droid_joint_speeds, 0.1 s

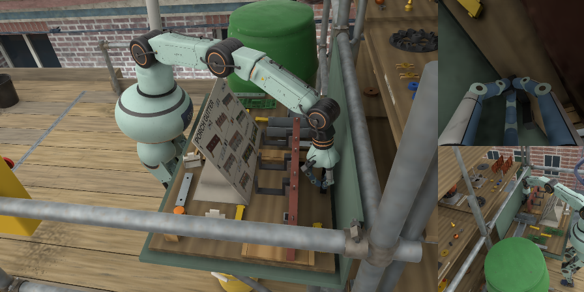R joints 29 72 35 -1 61 -143, 631 -367 66, 9 -11 -99, -41 90 -13, 7, tips 0 -10 146, 10 6 146, -11 6 146. Torso joints 310. Base. Camera 522 -1125 879, -21 73 -65, 98 18 -11

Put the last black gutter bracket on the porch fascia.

[0.00, -0.09, 0.04, 0.00, 0.05, 0.00, 1.00, 0.000, 0.000, 0.000, 0.000, 0.000, 0.000, 0.000, 0.000, 0.000, 0.000, 0.000, 0.000, 0.00]
